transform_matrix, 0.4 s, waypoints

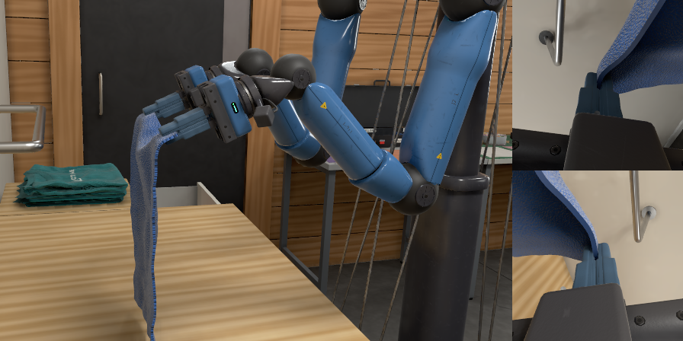R 589 -44 1224, 91 -9 -41, 41 -5 91, 3. L 613 168 1223, 91 -8 -41, -41 4 -91, 3. Base. Camera 857 1046 1384, -40 -89 -23, -91 40 4
right matrix: 0.104 0.405 0.908 0.589 0.995 -0.048 -0.092 -0.044 0.006 0.913 -0.408 1.224; gripper: 0.003
left matrix: -0.085 -0.407 0.909 0.613 -0.996 0.035 -0.077 0.168 -0.001 -0.913 -0.408 1.223; gripper: 0.003
base: 0.000 0.000 0.000

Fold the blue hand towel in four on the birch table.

right matrix: 0.103 0.406 0.908 0.589 0.995 -0.048 -0.092 -0.044 0.006 0.913 -0.409 1.230; gripper: 0.000
left matrix: -0.085 -0.409 0.909 0.612 -0.996 0.036 -0.077 0.167 -0.001 -0.912 -0.410 1.230; gripper: 0.000
